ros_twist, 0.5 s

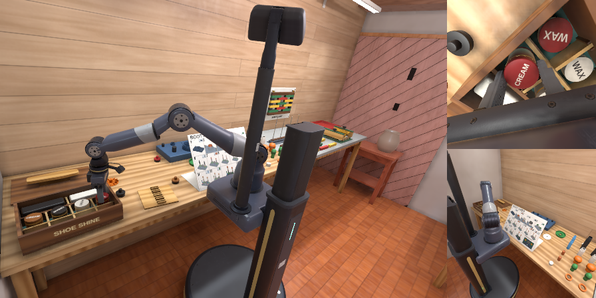R 336 581 69, -1 0 -100, -93 37 1, 49. Base. Camera -564 744 688, 68 -61 -39, -62 -77 12

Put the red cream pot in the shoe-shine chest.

twist: {linear: {x: 0.000, y: 0.001, z: -0.006}, angular: {x: 0.00, y: 0.00, z: 0.00}}
gripper: {position: 0.059}
cmd_vel: {linear: {x: 0.000, y: 0.000}, angular: {z: 0.000}}
